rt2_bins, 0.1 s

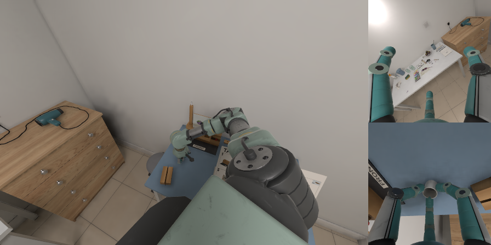R 420 -420 32, 10 -19 -98, 54 83 -11, 27, tips 0 -21 147, 20 11 147, -19 11 147. L 215 593 669, 95 9 -30, 8 -100 -4, 142, tips 0 82 147, 71 -41 147, -71 -41 147. Base. Head -48 43. Camera 80 -62 794, 49 -55 -68, -74 -67 0

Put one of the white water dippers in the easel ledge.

0 128 128 128 128 128 128 232 128 128 128 128 128 128 128 128 128 128 128 128 128 128 128 0 128 128 128 128 128 128 128 128 128 128 128 128 128 128
